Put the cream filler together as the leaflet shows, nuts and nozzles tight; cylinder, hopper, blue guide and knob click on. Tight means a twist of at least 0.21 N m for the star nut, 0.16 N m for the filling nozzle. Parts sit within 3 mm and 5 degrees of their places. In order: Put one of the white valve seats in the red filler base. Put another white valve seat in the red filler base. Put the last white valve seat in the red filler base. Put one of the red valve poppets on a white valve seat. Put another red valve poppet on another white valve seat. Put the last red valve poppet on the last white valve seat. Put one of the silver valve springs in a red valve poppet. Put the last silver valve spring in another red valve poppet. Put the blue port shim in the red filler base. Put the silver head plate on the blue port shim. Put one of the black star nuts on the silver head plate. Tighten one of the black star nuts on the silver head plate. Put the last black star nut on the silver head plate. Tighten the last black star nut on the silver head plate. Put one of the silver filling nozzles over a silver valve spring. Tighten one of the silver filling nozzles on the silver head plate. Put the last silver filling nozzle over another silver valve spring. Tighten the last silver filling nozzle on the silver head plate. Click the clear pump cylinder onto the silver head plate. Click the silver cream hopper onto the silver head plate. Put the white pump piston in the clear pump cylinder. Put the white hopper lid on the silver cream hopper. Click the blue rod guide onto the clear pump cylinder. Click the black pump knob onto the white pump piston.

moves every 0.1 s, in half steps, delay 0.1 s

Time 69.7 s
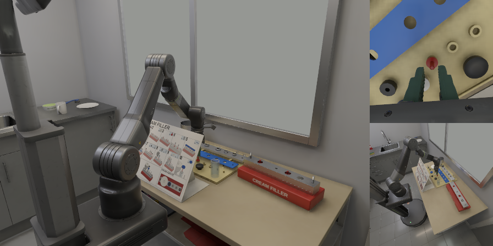C518 R515651571500600500524500403020e475525521

hold
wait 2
R501510499
R500522497
R500526497
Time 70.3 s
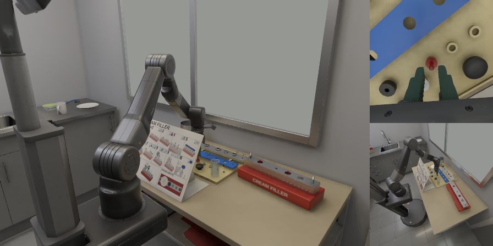C518 R515652571500600500524500403020e475526522

R500520497
R500510497
R500502497
hold
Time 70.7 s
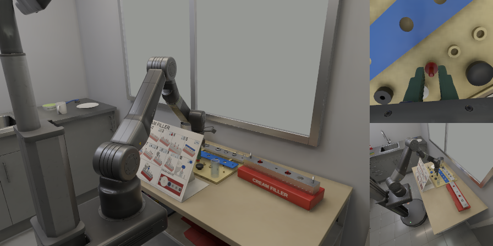C518 R515656571500600500524500403020e476528523

R499498499500500500480
hold
hold
hold
hold
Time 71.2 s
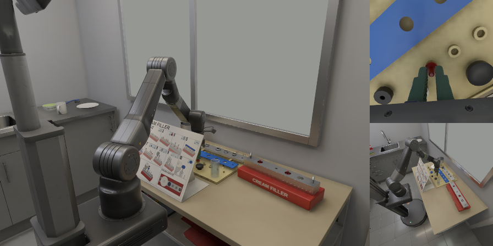C518 R515656571500600500524500403007e476528523

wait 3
R500482497
R504460496
R515434487
R530420474
